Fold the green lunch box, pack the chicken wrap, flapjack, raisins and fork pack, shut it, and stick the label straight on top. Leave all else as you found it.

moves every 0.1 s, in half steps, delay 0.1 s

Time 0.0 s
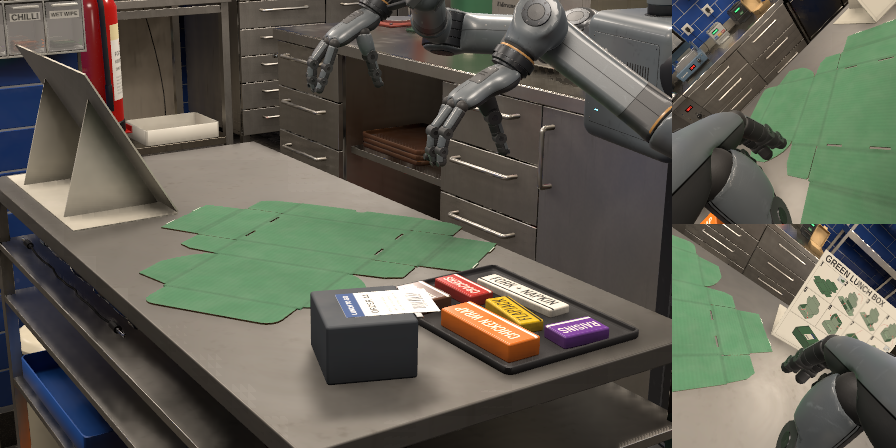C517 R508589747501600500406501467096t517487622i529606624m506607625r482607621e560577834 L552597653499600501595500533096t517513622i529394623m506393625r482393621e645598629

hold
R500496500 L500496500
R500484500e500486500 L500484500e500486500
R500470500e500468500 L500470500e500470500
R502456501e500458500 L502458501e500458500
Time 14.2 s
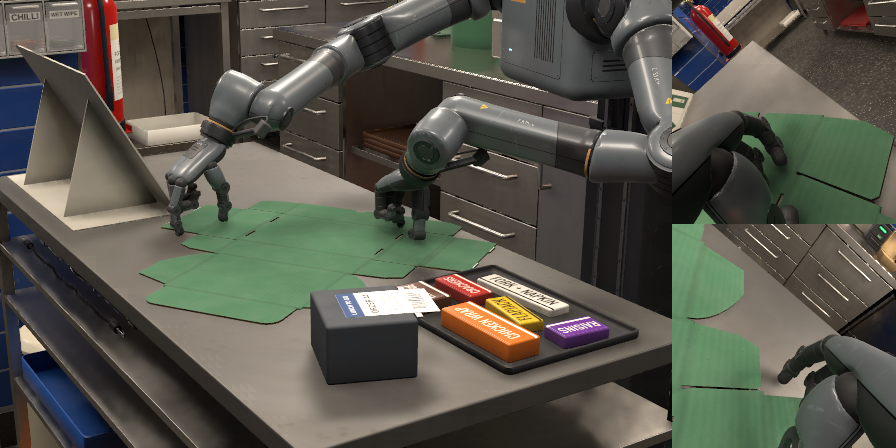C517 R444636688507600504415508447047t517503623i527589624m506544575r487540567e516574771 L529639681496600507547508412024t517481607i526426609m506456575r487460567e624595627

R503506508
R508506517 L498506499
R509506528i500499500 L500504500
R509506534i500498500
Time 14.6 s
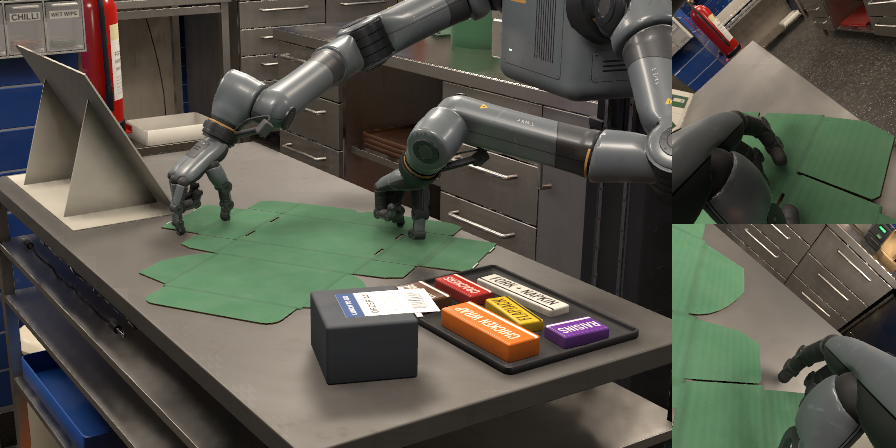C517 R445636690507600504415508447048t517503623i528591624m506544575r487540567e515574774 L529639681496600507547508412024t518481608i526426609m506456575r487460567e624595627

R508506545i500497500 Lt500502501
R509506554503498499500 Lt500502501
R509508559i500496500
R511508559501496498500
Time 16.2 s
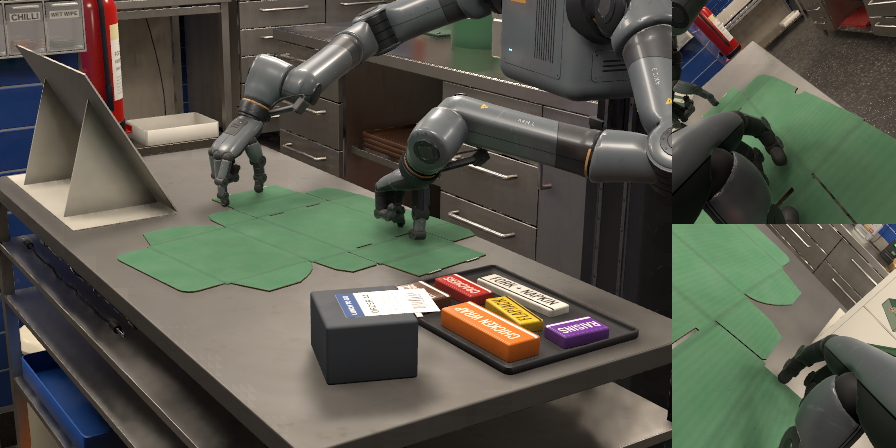C517 R458636732505600505427507432047t517503623i528590624m506544575r487540567e524574820 L529639681496600507547508412025t517482608i526426609m506456575r487460567e624595627

R529508552503482497500
R530508550503482499500i500496501
R532508551503480499500 Lt500499500
R534508552503478497500
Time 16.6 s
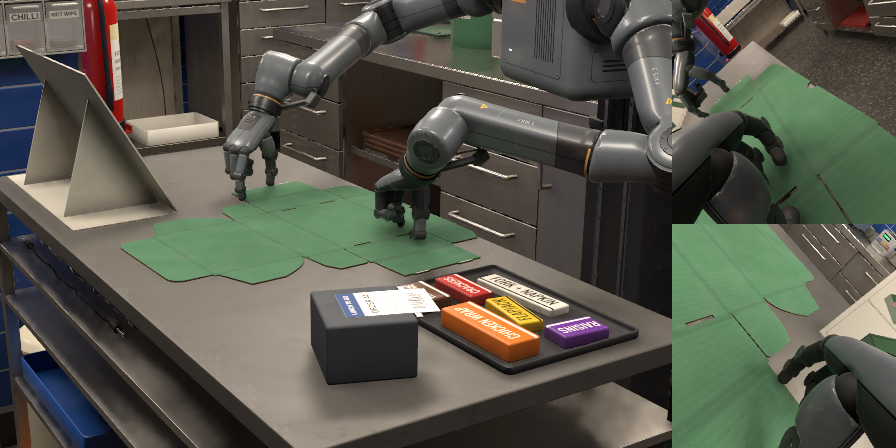C517 R464636743504600505436507423047t517503623i527589624m506544575r487540567e529570831 L529639681496600507547508412025t518482608i526426609m506456575r487460567e624595627

R535508550503478497500
R536510548503478497500i500497500
R534508541503478497500
R529508534503480497500
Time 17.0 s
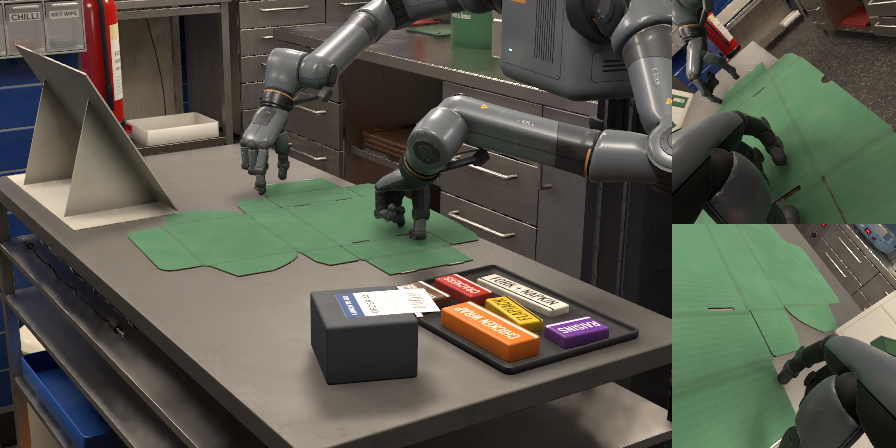C517 R471636753503600506449507414047t517503623i527589624m506544575r487540567e534563839 L529639681496600507547508412024t518482607i526426609m506456575r487460567e624595627

R524508530503482497500i500497500
R523508528503484497500 L498506499
R518508519503490497500 Lt499500501
R509508510
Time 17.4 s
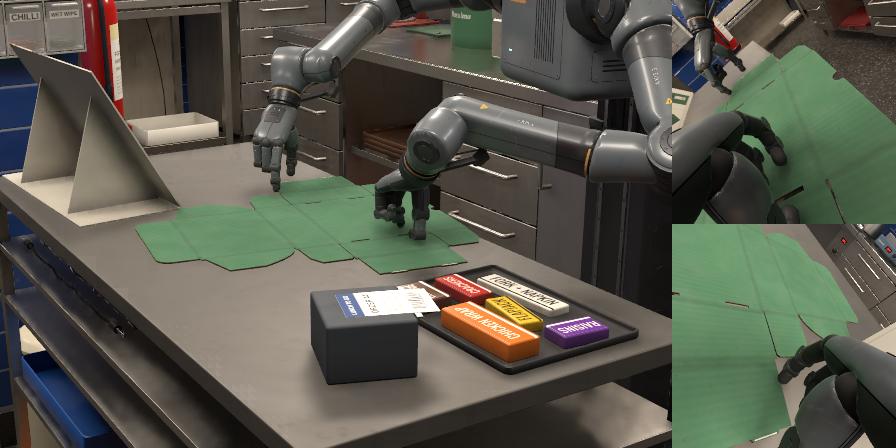C517 R476636759502600507461507408047t517503623i527589624m506544575r487540567e537558843 L529639681496600507547508412024t518481607i526426609m506456575r487460567e624595627

Ri500496500
hold
R503506503t500501499i500497500 L500504500
R501488503501498498500t500505493i500499500 L501482498
R497462501501496498500t500512485 L501456492
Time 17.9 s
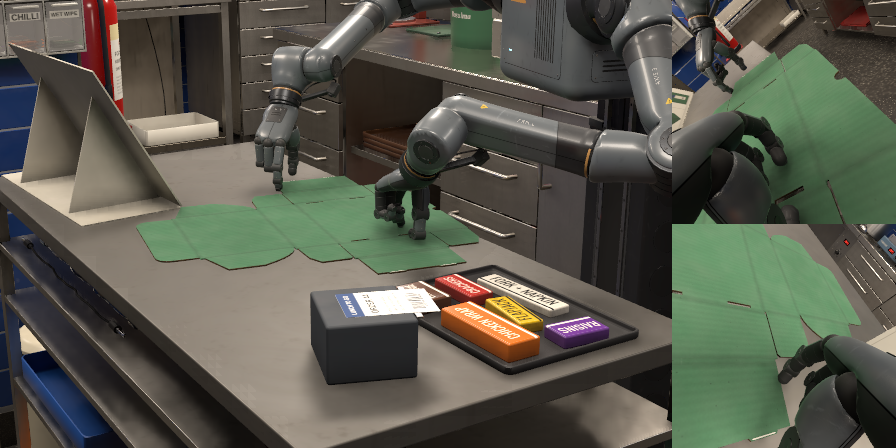C517 R477636760503600507462508408047t517504622i527589624m506544575r487540567e538557843 L529639681496600507547508412024t517481607i526426609m506456575r487460567e624595627

R502450501500488500500t500511487i500501500 L505446474502502501500
R514456504496478500500t500507495i500498499 L509454454502506501500
R526468509491464500500t500504503i499486495m500500498r500500498 L515468432500508500500t500500499
R537478514489452500500t500501499i500497495m500499500r500500499 L517476416500510500500
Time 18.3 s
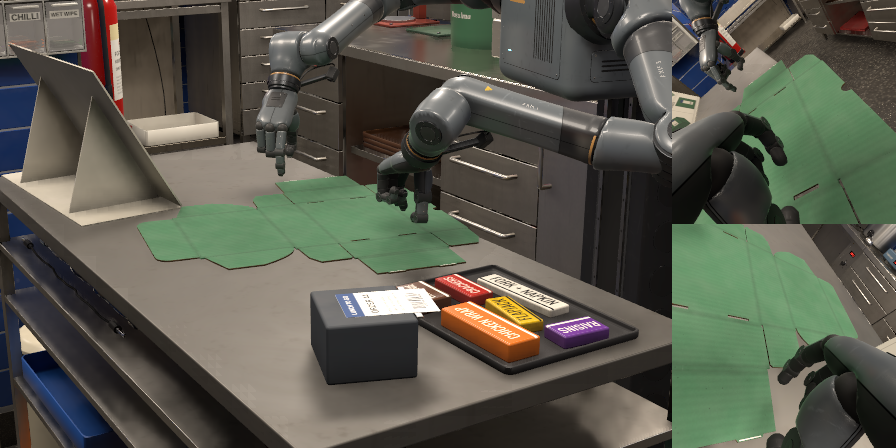C517 R477629760503600507468507406034t517515609i527588624m506544575r487540567e538553845 L530630677496600507546509412024t517482608i526426609m506456575r487460567e625590623

R543486517487446499500t500500497i500496489m500500501 L518480410501510498500
R545488517487444499500t500499496i500495489m500500501r500500501 L517482407501510498500
R546488516487444499500t500502498i500494493 L518482405501512498500
R544490515487446499500t501511498i500494502m500500498r500500499 L519482408498512499500
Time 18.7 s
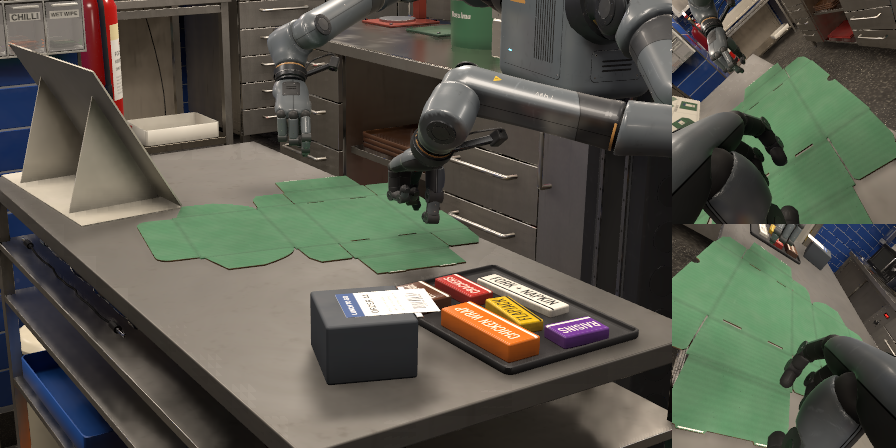C517 R486624763501600498507498400027t517517608i527577612m506544575r487540566e541549847 L534625657496600508539509408024t517482607i526426609m506456575r487460567e630583620

R528494510492464499500t500501500i500499499m500500499r500500501 L512486438
R513498506496484498500
Rm500500501r500500501 L501500498501500498500
hold
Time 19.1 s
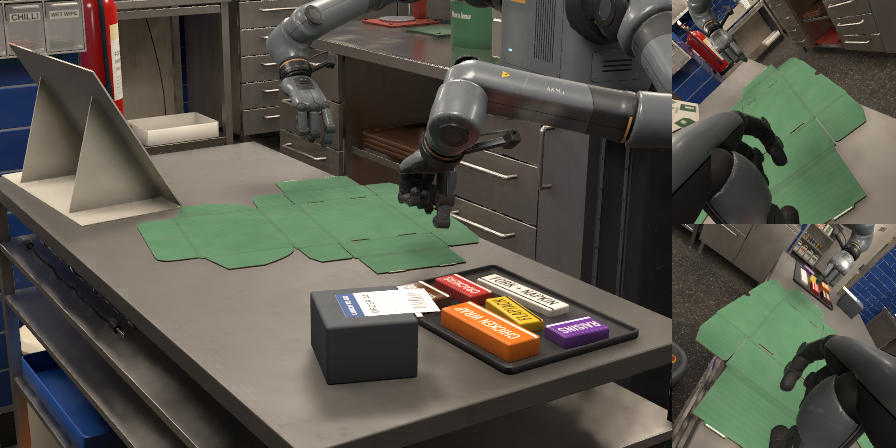C517 R492622765502600492534491406022t517521607i526573610m506544574r487540567e542550847 L537622643497600508534509406024t517482607i526426609m506456575r487460567e631580618

hold
R502528505501502498500 L495526502500502500500
R503552508500504500500 L492550503
R503554508 L493554506500502500500
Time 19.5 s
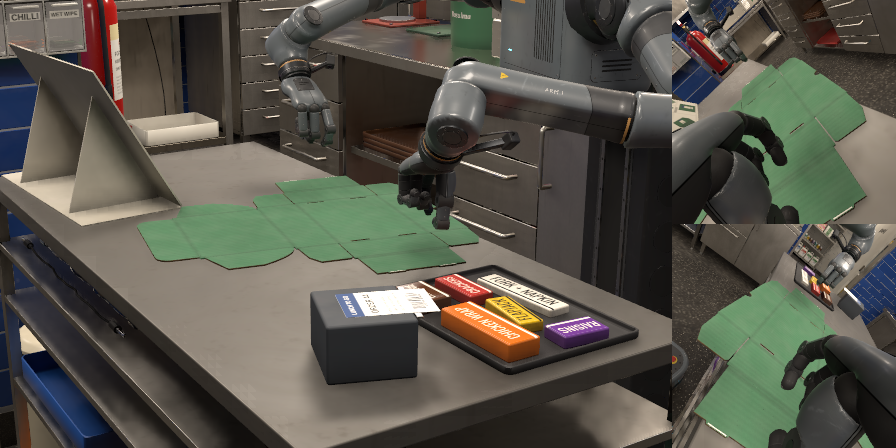C517 R492623765503600492534491406024t517519607i526574609m506544575r487540567e542551847 L537622643497600508534509406024t517482607i526426609m506456575r487460567e630581618

R502542505 L497542503
R502532501e495510496 L501532503
R502528501 L503528499
R500526500 L503528499
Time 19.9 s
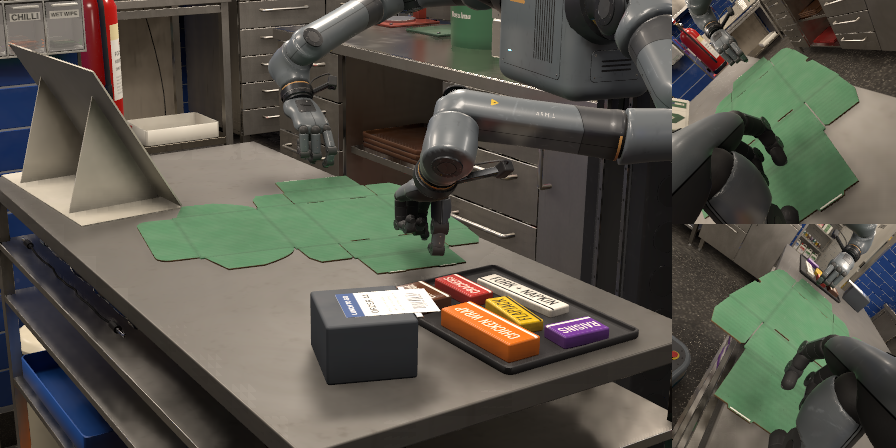C517 R493633767503600491532491406024t517518607i526574609m506544575r487540567e542555847 L535633644497600509532509406024t517482607i526426609m506456575r487460567e629584620

R500526500 L500526500
R500516500 L499516502
hold
hold
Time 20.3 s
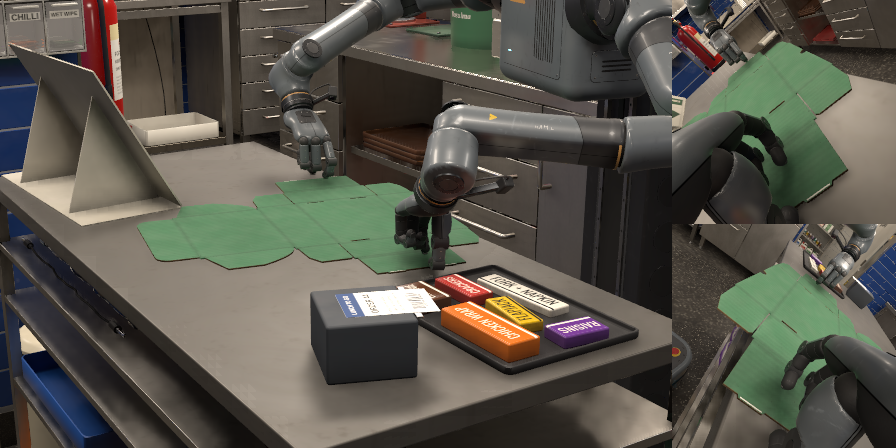C517 R493639767503600491532491406024t517518607i526574609m506544575r487540567e541558846 L535639644497600509532509406024t517482607i526426609m506456575r487460567e629586621

hold
R500500500
hold
R500502500 L500502500
R500504500 L501504498
R500504500 L500504500
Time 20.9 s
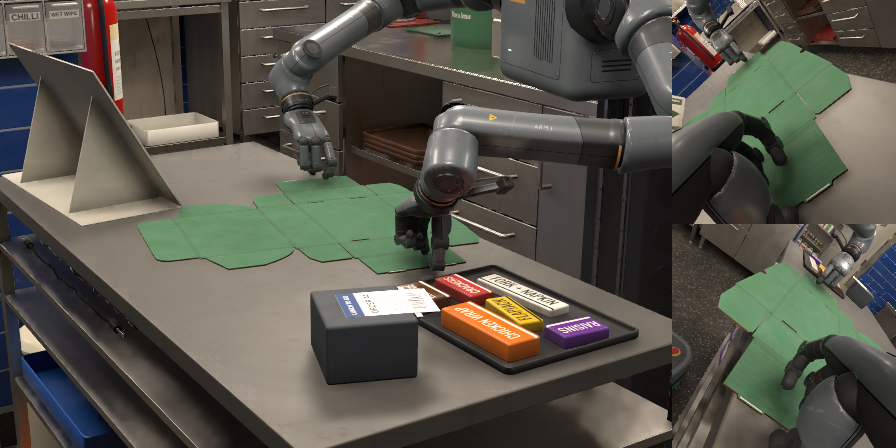C517 R493639766503600491532491406024t517518607i526574609m506544575r487540567e541558846 L535639644497600508532509406024t517482607i526426609m506456575r487460567e629586621

R500504500 L500504500
R500504500 L500504500
R500504500 L500504500
hold
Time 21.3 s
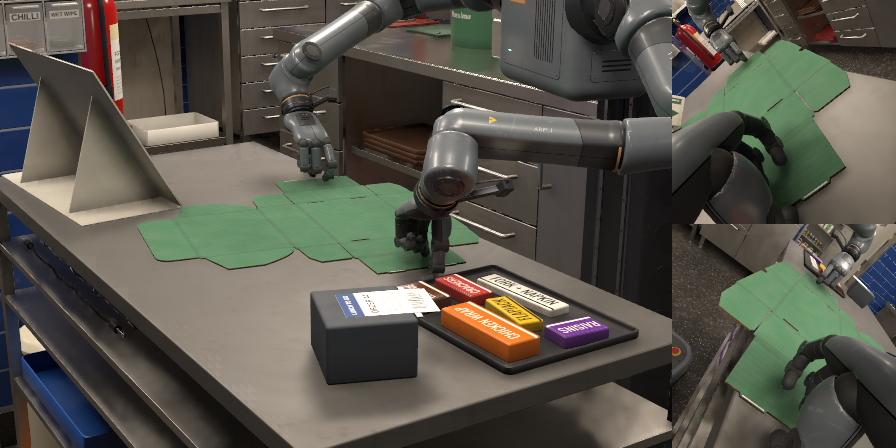C517 R493640766503600491532491406024t517518607i526574609m506544575r487540567e541558846 L535640644497600508532509406024t517482607i526426609m506456575r487460567e629586621

hold
Lt501500501
R500500500
hold
R500502500
R500504500 L502504501
R500504500
R500506500
hold
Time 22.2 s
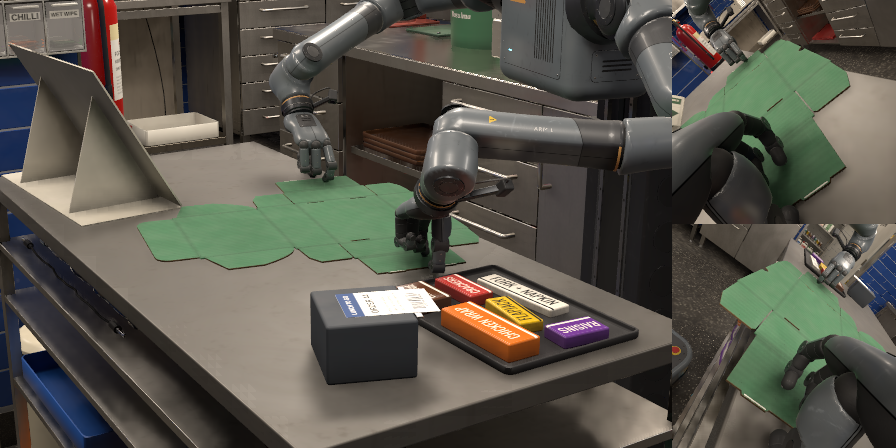C517 R493641767502600492532491406024t517519607i526574609m506544575r487540567e541559846 L535640644497600508532509406024t517482608i526426609m506456575r487460567e629586621

R500504500 L500504500i500500499
Rt500500501
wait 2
R501504498 L499504502
R502502495t500499501 L498504505
R503502493 L499504508
R504502491 L498502510
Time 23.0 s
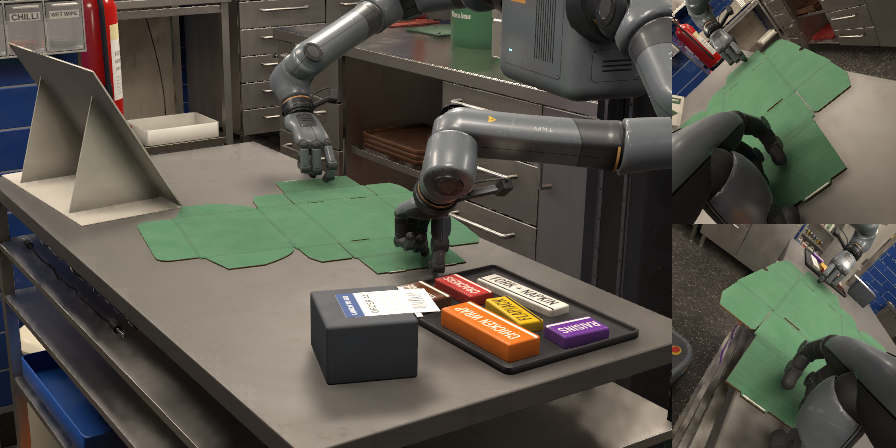C517 R493640766502600492532492406024t517518608i526574609m506544575r487540567e541559845 L535640645497600508532508406024t518482608i526426608m506456575r487460567e629586621

R504502491 L498502510
R502502490 L496504509i500500501
R502502490 L496504509t500499500
R502502490 L496504509
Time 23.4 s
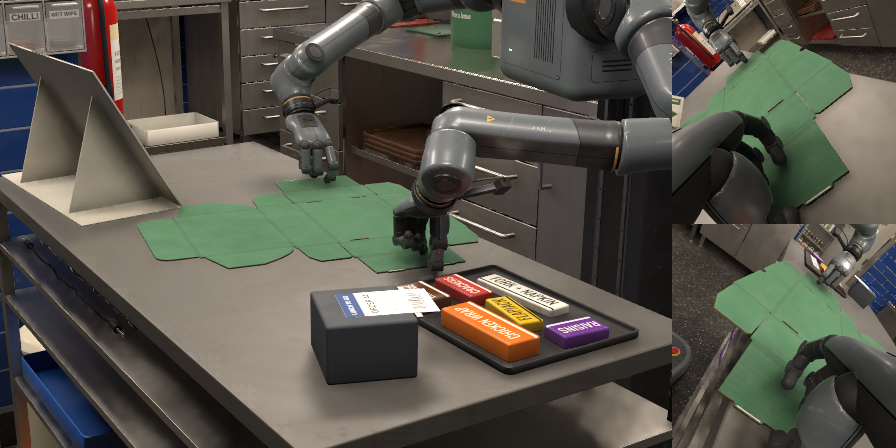C517 R494640764502600492532492406025t517518608i526574609m506544575r487540567e541559845 L535640646497600508532508406025t518482608i526426609m506456575r487460567e628587621

R501502492 L497504507
Rt500501500 Lt499498500
Rt500502500
L498504505t499497499
hold
R502496495t500503499 L497496507
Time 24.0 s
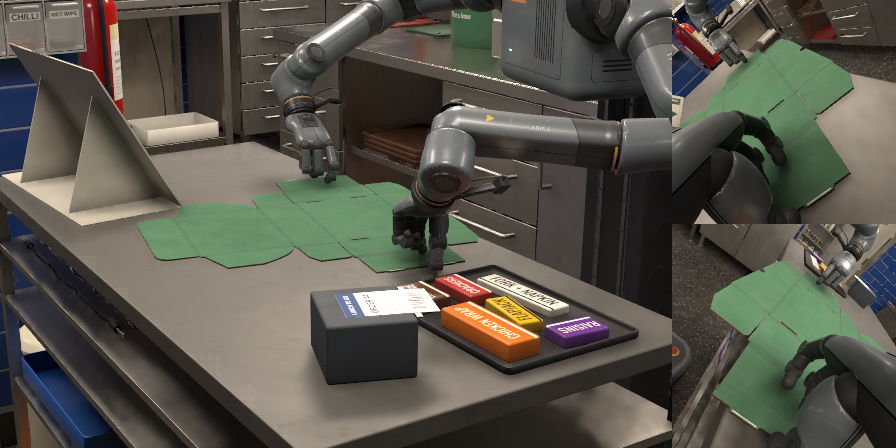C517 R494640764502600492532492406026t517517608i526574609m506544575r487540567e540559845 L535639647497600508533508406026t518483608i526426609m506456575r487460567e628587621

R502484495t500504499 L499484508t499496499
R503472493 L498474510
R505466489t500505498 L497468512
R508466486t500506498 L496468514t499495498
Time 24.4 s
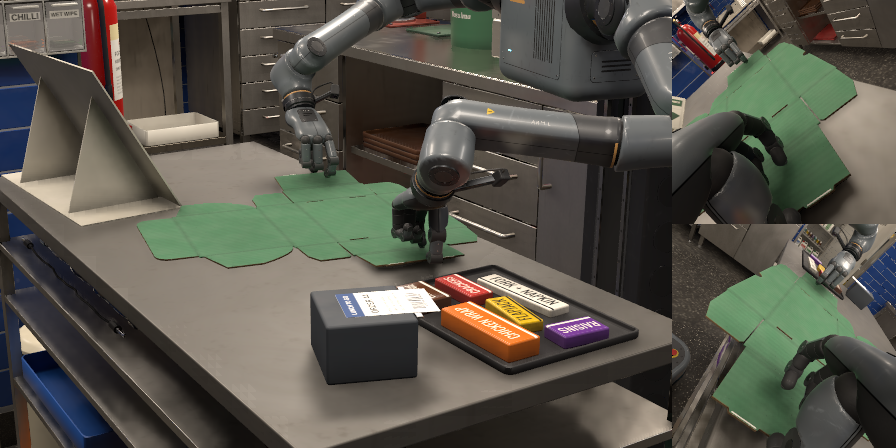C517 R494636764502600492532492406027t517516609i526574609m506544575r487540567e541558846 L534636647498600508533508406026t517484608i526426609m506456575r487460567e629586621

R507468484 L495470517t499494498
R507472479t500507498 L493474521
R508474477t500507498 L492474523t500494498
R509476474t500507498 L491476525t500493498
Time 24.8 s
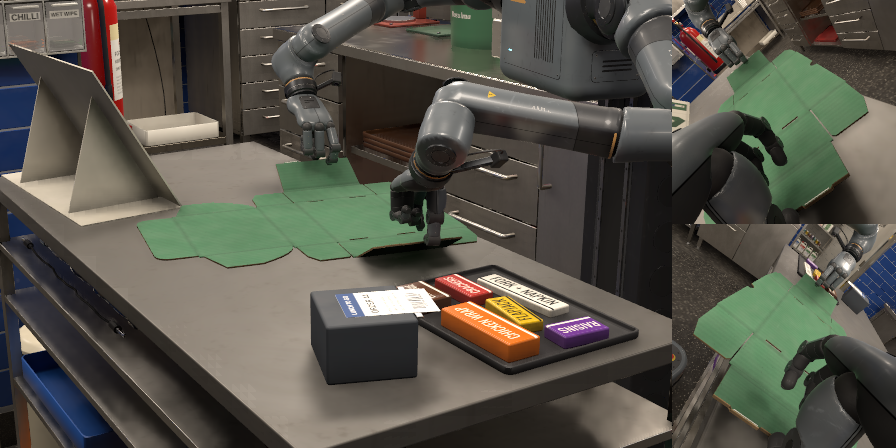C517 R495631762502600492532492406026t517516608i526574609m506544575r487540567e541555846 L534630649497600508533508406026t516483608i526426609m506456575r487460567e628585620

R509478474t500507498 L491480526
R508484477 L492486523t501494499
Rt501506499
Rt501505500
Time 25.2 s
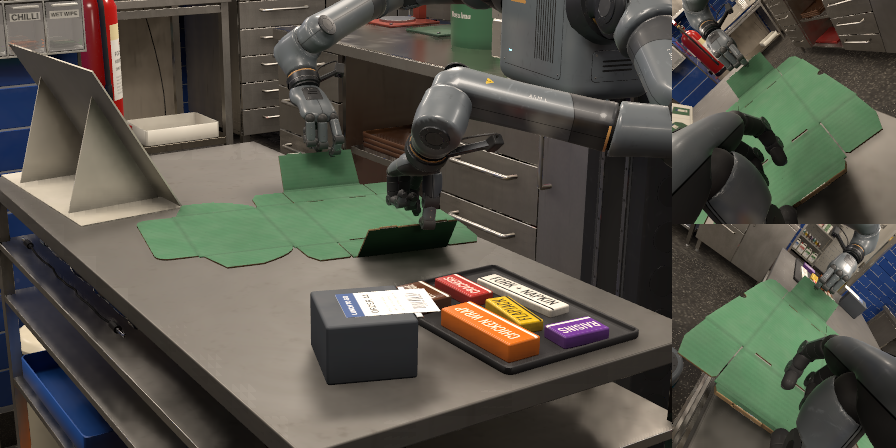C517 R496625757502600492532492406023t517520606i526574609m506544575r487540567e540553846 L532625653497600508533508406024t516481606i526426609m506456575r487460567e626584619

hold
Rt501503501 Lt501496501
hold
R500484500499502497500t501502501 L501488498t502496502
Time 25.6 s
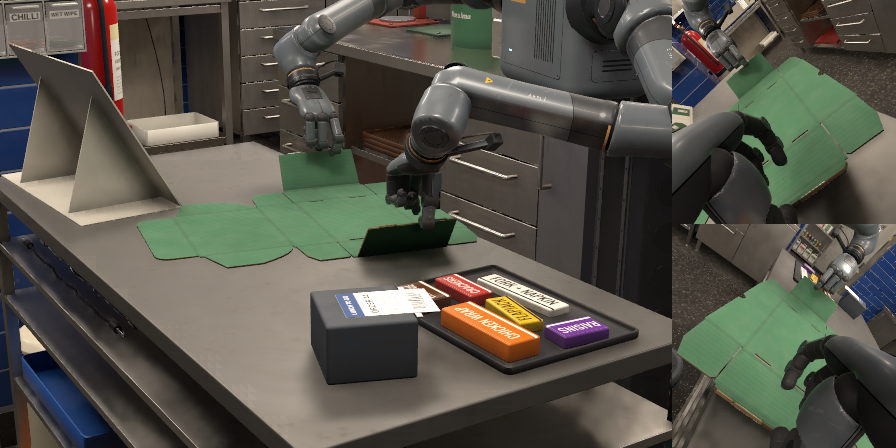C517 R496625757502600492532492406022t517520606i526574609m506544575r487540567e540553846 L532625653497600508532508406023t517480606i526426609m506456575r487460567e626584619

R496460505499504497500t501501501i500501500 L502468490
R487450485497518501500t500492505i501506504 L487464481499498502500t501501501
R482462446496536500500t499487508i501510508e493482497 L466476483498496505500t499504500
R475474417494550499500e481496487 L440492487499492508500
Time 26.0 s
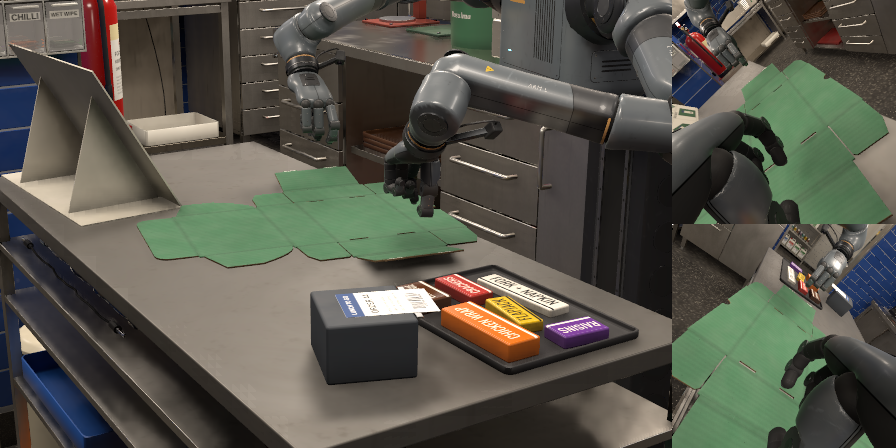C517 R495618755502600490523490403027t518518610i527578612m506544575r487540567e541550847 L531620651496600508533508406021t518478608i526426609m506456575r487460567e626582618

R471478402491556500500e476514481 L418504488498488510500
R466484398491558500500t500497501 L410510491497488512500
R464488399493556501500 L410508491498488514500t500501500
R455500404496550500500 L410508491498488514500
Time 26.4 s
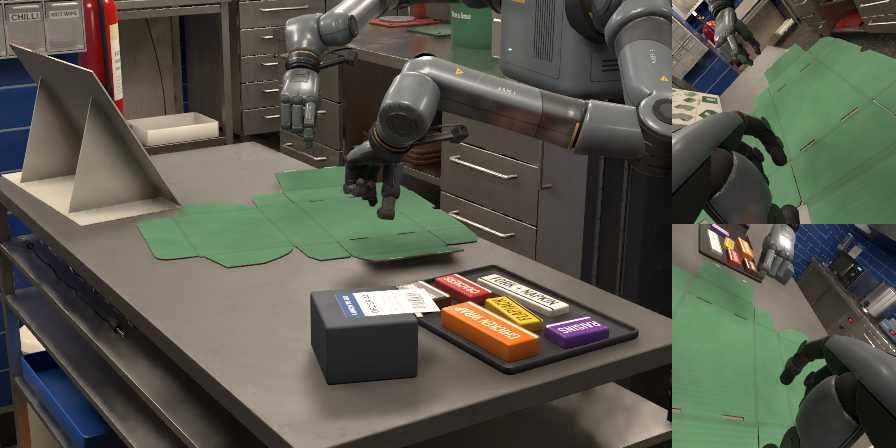C517 R489614737499599487488487402039t517509615i527584617m506544575r487540567e536553842 L516620649490599506539510408024t517481608i526426609m506456575r487460567e615585619

R441514411501542498500 L410510491496488514500
R428528416506538496500 L407510492496488514500
R421534417509538495500 L407510492496486514500
R422536420511536496500 L414512491497488512500
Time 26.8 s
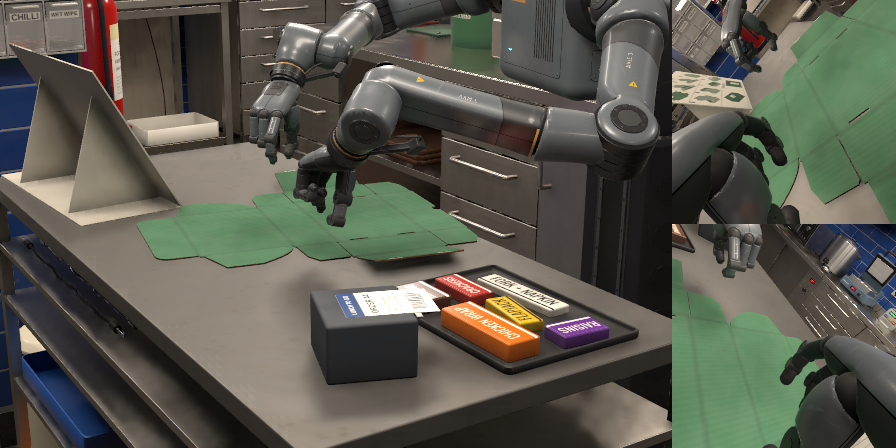C517 R475617716497599490454490412039t517508615i527584617m506544575r487540567e525567827 L493622647479598503546512412024t517481608i526426609m506456575r487460567e601587623

R424534419511536496500 L424514493497490512500
R428534425510534498500 L434520495498492510500
R434536432508530497500 L441526496499494508500
R449544451505520498500 L448534499
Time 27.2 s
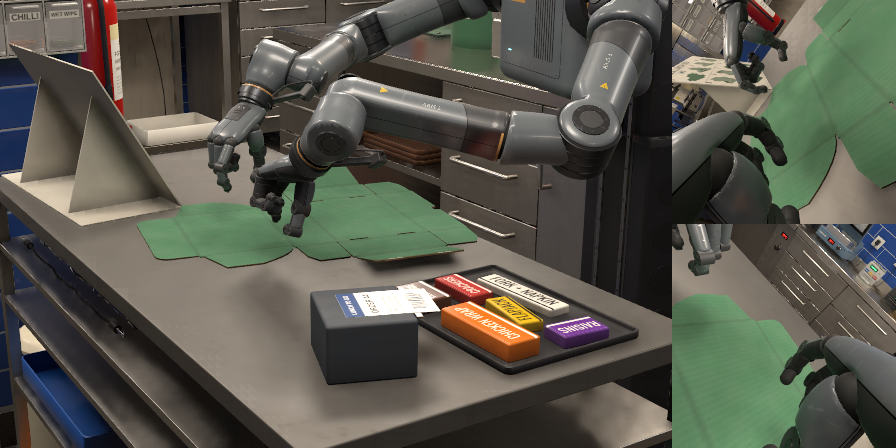C517 R461624701499600497435497424039t517508615i527584617m506544575r487540567e517574802 L479625646473596500551514415024t517481608i526426609m506456575r487460567e590588628

R465550471504512502500 L454540501
R479548488 L460542502499498502500
R490542498 L464542502
R496534500 L476534500
